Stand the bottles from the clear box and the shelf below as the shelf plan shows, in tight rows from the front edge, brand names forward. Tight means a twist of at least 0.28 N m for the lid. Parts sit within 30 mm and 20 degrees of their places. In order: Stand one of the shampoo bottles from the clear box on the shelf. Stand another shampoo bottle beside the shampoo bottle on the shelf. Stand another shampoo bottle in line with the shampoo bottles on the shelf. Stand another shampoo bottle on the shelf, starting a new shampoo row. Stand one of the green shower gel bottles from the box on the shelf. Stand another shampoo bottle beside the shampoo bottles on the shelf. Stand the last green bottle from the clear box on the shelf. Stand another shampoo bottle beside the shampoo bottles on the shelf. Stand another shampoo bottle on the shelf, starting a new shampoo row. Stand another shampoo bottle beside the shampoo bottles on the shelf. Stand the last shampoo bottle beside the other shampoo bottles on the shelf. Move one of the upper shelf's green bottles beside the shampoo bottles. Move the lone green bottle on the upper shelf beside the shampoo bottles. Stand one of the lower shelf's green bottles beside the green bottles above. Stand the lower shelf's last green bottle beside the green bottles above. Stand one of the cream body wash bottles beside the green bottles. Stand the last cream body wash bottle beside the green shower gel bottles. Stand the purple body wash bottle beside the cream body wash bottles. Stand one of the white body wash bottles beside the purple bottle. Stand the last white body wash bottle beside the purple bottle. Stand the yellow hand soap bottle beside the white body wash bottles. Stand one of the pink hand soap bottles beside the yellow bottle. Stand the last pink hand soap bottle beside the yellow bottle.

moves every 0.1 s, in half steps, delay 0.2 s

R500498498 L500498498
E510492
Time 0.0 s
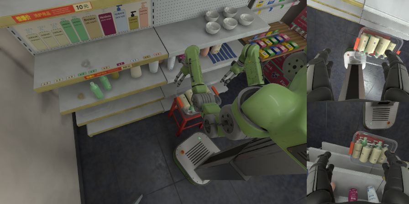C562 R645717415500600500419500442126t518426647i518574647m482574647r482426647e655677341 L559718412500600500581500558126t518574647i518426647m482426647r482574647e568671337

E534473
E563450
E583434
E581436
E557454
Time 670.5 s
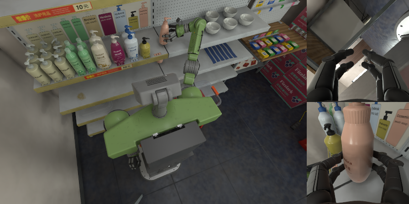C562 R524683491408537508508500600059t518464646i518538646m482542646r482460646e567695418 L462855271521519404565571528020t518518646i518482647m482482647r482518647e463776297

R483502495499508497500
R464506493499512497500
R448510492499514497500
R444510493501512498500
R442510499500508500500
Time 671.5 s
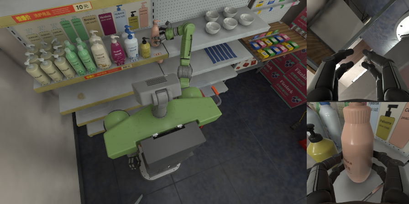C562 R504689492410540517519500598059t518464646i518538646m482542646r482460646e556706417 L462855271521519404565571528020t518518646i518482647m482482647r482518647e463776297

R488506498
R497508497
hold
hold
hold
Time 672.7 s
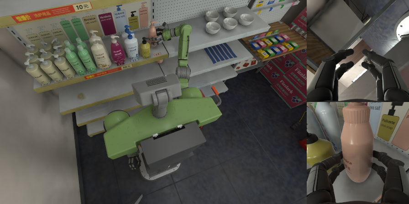C562 R501691492410539518519500598064t518461646i518541646m482544647r482457646e554708416 L462855271521519404565571528020t518518646i518482647m482482647r482518647e463776297

Rt500492500i500506500m500507500r500494500
Ri500505500m500505500
Rt500495500m500502500r500498500
Rt500499500m500498500
R508498496
R525496493
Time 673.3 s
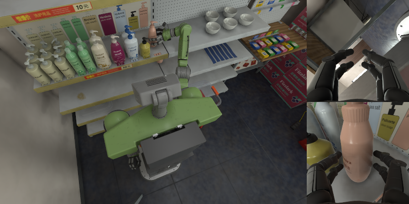C562 R501691492410539518519500598077t518453646i518546646m482548647r482453646e554708416 L462855271521519404565571528020t518518646i518482647m482482647r482518647e463776297

R545494489
R561494486
R577492480
R596490475
R607488460503504503500
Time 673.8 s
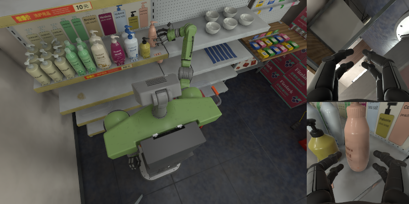C562 R514690490410539518520500598077t518453646i518546646m482547647r482453646e561708415 L462855271521519404565571528020t518518646i518482647m482482647r482518647e463776297

R609488440506510506500
R605494420508512509500
R596502408508514509500
R589514404508516509500
R584526405506518508500
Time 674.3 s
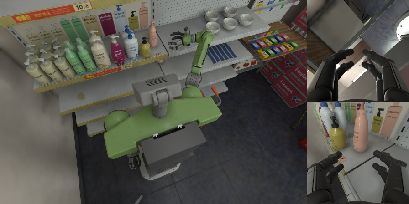C562 R541688474410533529529496596077t518453646i518546646m482547647r482453646e575716401 L462855271521519404565571528020t518518646i518482647m482482647r482518647e463776297

R584540413505520512500
R584556426506524514500
R579576447505526516500
R573596475503530518500
R557612505502530520500
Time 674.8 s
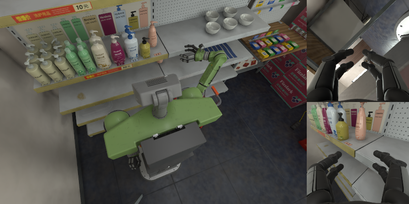C562 R564700455416521549550495587077t518453646i518546646m482547647r482453646e579736378 L462855271521519404565571528020t518518646i518482647m482482647r482518647e463776297

R535620530501528517500
R510620549498522512500
R489616562498516506500
R471606573499510502500
R456596581498506499500
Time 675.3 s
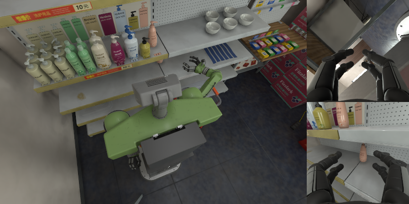C562 R572730464426510567567502574077t518453646i518546646m482547647r482453646e571753367 L462855271521519404565571528020t518518646i518482647m482482647r482518647e463776297

R446584586496502499500
R437574589497498497500
R428564591498496493500
R419556592499496491500
R420544582499494491500
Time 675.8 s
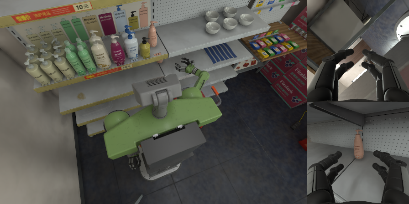C562 R558753486427513567567503574077t518453646i518546646m482547647r482453646e568755377 L462855271521519404565571528020t518518646i518482647m482482647r482518647e463776297

R426532569498494493500
R446518546499496496500
R473506521
Re496506501
hold
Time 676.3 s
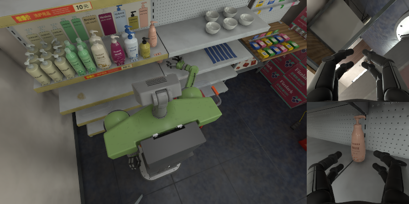C562 R543761502424517563564500577077t518453646i518546646m482547647r482453646e566753389 L462855271521519404565571528020t518518646i518482647m482482647r482518647e463776297

hold
hold
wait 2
R503496499
hold
hold
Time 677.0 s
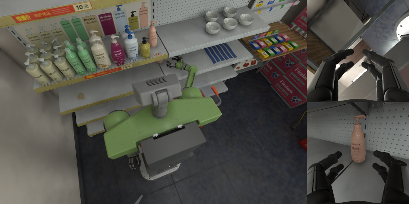C562 R543761502425517563564500576077t518453646i518546646m482547647r482453646e566753389 L462855271521519404565571528020t518518646i518482647m482482647r482518647e463776297

hold
R479500514t500495500i500506500m500505500r500495500
R459500531501500498500
R445502543
R441502549501502498500
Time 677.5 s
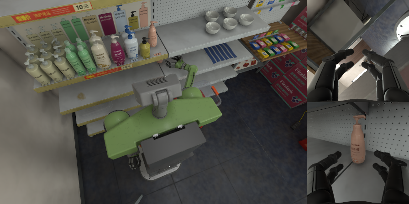C562 R539761505424517563564500577084t518450646i518550647m482550647r482450647e565752391 L462855271521519404565571528020t518518646i518482647m482482647r482518647e463776297

R438504550
R441502547
R450502541
R456502534
R467502525
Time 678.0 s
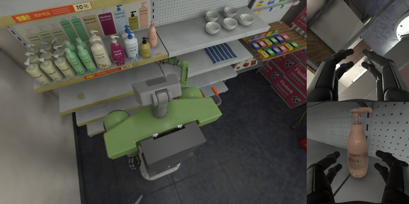C562 R524763518425518564565500576087t518449646i518552646m482552647r482449646e559746402 L462855271521519404565571528020t518518646i518482647m482482647r482518647e463776297

R478500516
R489498507
R496496501
hold
hold
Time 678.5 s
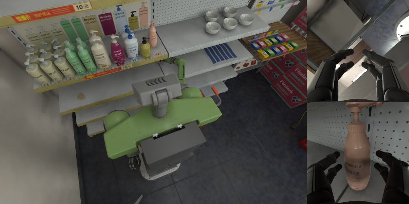C562 R519763522425518564565500576087t518449646i518552646m482552647r482449646e557743406 L462855271521519404565571528020t518518646i518482647m482482647r482518647e463776297

Rt500506500i500497500m500498500r500503500
Rt500508500i500495500m500496500r500505500
Rt500506500i500495500m500495500r500505500
Rt500501500i500495500m500495500r500505500
Ri500495500m500495500r500505500
Rt500500501i500495500m500495500r500505500
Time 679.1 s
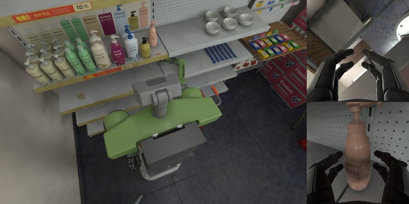C562 R519763522425518564565500576075t518455646i518547646m482547647r482454646e557744406 L462855271521519404565571528020t518518646i518482647m482482647r482518647e463776297

Rt500502500i500495500m500495500r500505500
Rt500503500i500495500m500495500r500505500
Rt500504500i500495500m500495500r500500501
Rt500505500i500495500m500500499r500499500
Rt500505500i500495500m500501500
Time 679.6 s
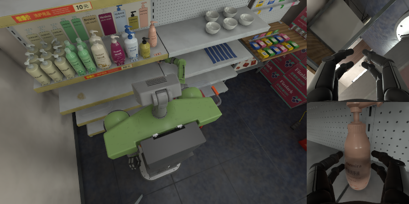C562 R519763522425518564565500576066t518458647i518539646m482542647r482457647e557744406 L462855271521519404565571528020t518518646i518482647m482482647r482518647e463776297

Rt500505500i500495500m500501500
Rt500505500i500495500
Rt500505499i500493499m500493499r500507499
Rt500514497i500480496m500478497r500521497
Rt500523494i500467490m500466492r500534493
Rt500526493i500464488m500464491r500536491
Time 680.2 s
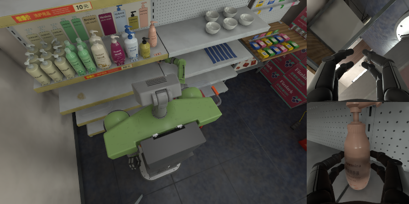C562 R519763522425518564565499576056t518463647i518535646m482540646r482458646e557744406 L462855271521519404565571528020t518518646i518482647m482482647r482518647e463776297

Rt500525493r500536491
hold
Rm500466491
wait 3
R501490498
R506480495
R529474475
R552472453
R568484437
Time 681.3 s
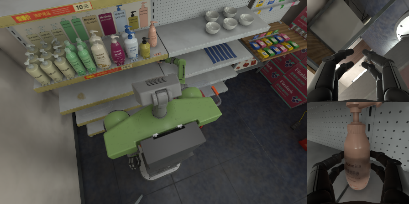C562 R520762522425518564565500576054t519464646i518534646m482539646r482459646e558745404 L462855271521519404565571528020t518518646i518482647m482482647r482518647e463776297

R575484433
R578490432
R578492432
R578494432
R578492432
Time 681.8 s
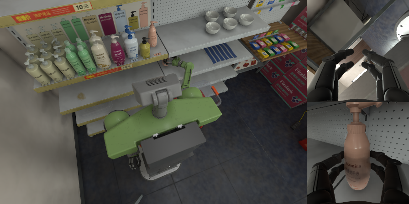C562 R539759506426518564565499576054t519464646i518534646m482539646r482459646e565752390 L462855271521519404565571528020t518518646i518482647m482482647r482518647e463776297

R576492431
R576494431
R578494432
R578494432
R578492432
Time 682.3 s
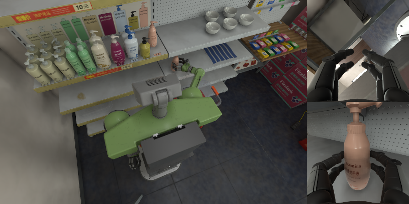C562 R559759488426518564565500576054t519464646i518534646m482539646r482459646e570755379 L462855271521519404565571528020t518518646i518482647m482482647r482518647e463776297

R576492431
R570484432499498502500
R554472435
R523440440495500503500
R492408445492500504500
